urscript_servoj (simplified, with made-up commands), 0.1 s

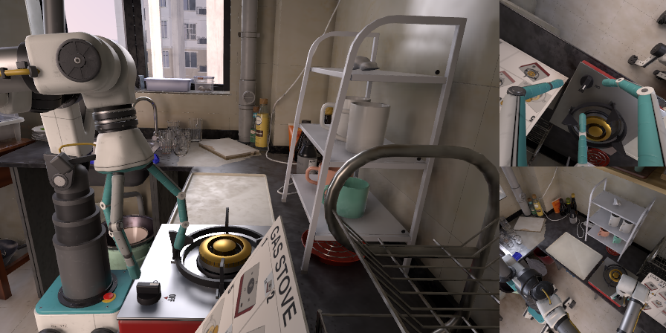R joints 86 106 -71 111 -92 88 99, 379 -548 157, 16 -11 -98, 6 99 -10, 90, tips 0 -51 200, 45 26 199, -45 25 200. Torso joints 260. Base. Camera 511 -1002 465, 6 94 -32, 100 -6 3
servoj([1.4924, 1.8487, -1.2434, 1.9400, -1.6021, 1.5315, 1.7209])
rq_move(123)
set_thumb([0.000, -0.051, 0.200])
set_index([0.045, 0.026, 0.199])
set_middle([-0.045, 0.025, 0.200])
set_torso([0.260])
set_base([0.000, 0.000, 0.0000])

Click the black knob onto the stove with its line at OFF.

servoj([1.5635, 1.8947, -1.1798, 2.0665, -1.6854, 1.5612, 1.7850])
set_middle([-0.045, 0.026, 0.200])
set_base([0.000, 0.000, 0.0002])
